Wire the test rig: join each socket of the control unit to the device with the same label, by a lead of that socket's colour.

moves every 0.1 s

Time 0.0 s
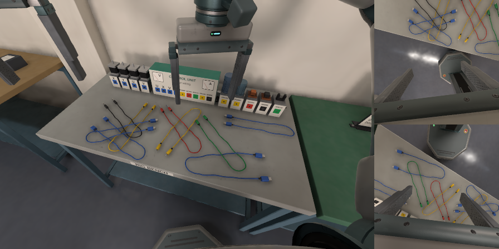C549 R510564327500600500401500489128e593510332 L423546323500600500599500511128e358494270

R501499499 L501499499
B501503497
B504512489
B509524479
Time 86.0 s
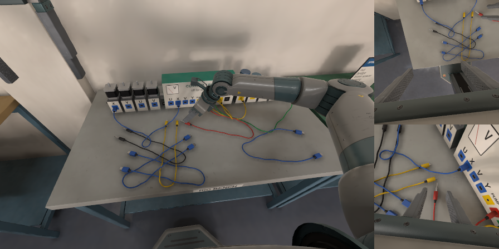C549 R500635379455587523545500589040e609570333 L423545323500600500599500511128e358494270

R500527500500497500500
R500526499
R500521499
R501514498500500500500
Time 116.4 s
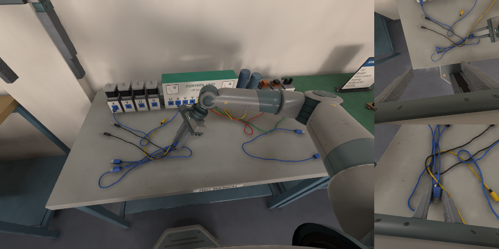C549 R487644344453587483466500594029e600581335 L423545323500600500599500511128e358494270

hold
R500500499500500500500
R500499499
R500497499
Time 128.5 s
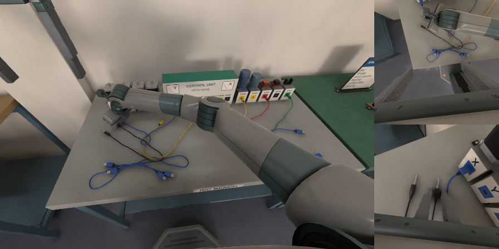C549 R409646377457587525550500587024e520587335 L424545323500600500599500511128e359494270

hold
R501499499500500501476
hold
hold
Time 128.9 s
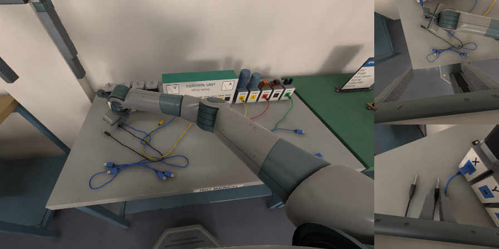C549 R409646377456586525550500587012e521587335 L424545323500600500599500511128e359494270

R501499499500500500500
R501493499
R501484499
R502470498
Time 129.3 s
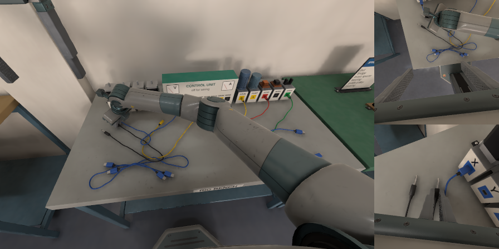C549 R409645377456586525550500587012e521586336 L424545323500600500599500511128e359494270

R505459495
R510454488500501500500
R517456478500502500500
R521464473500503500500
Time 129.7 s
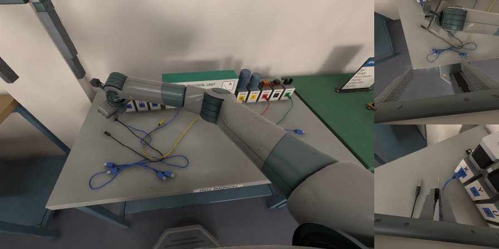C549 R411632374456586525550500586012e525580339 L424545323500600500599500511128e359494270

R521474475
R515484481
hold
hold
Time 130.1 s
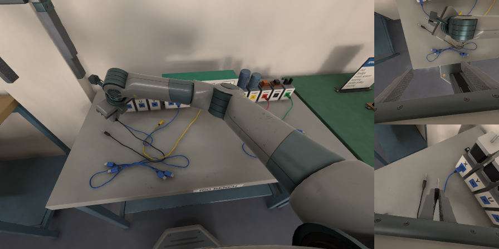C549 R417624367457586527552500585012e530578341 L424545323500600500599500511128e359494270

hold
hold
R502498499
R504497498500501500500
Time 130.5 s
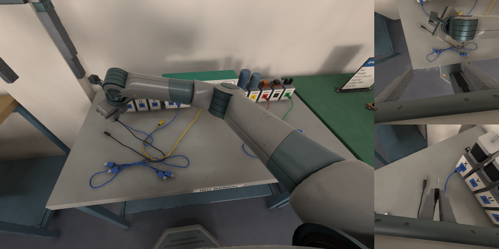C549 R417624366457586526552500585012e530578341 L423545323500600500599500511128e359494270

R512490494500503500500
R523482490500505500500
R537470484500507500500
R548463479499509500500
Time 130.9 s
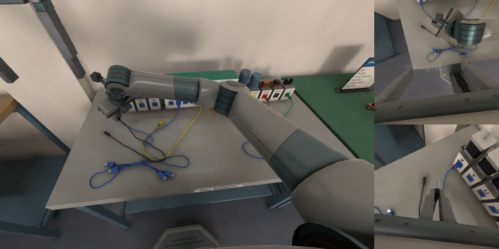C549 R423619364458586529556500583012e535576343 L424545323501600500599500511128e359494270

R555458476499510499500
R558456476499511499500
R560457480499512499500
R563460484499513499500
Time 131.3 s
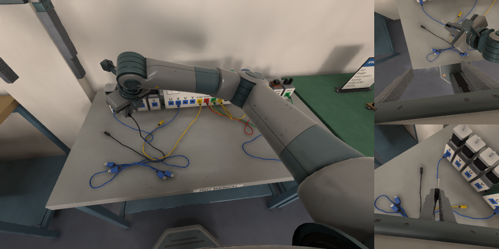C549 R441605356462586533566501575012e548570346 L423545323500600500599500511128e359494270

R566463491500514499500
R569467497500515499500
R571470502500517499500e551468502
R573473505499517499500e555465499
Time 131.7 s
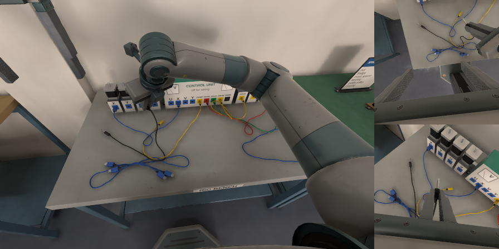C549 R464593354468586540578500562012e563563347 L423545323501600500599500511128e359494270

R574476509499518499500e561456496
R574483512499518499500e563467491
R573493518499518499500
R572504522499517499500
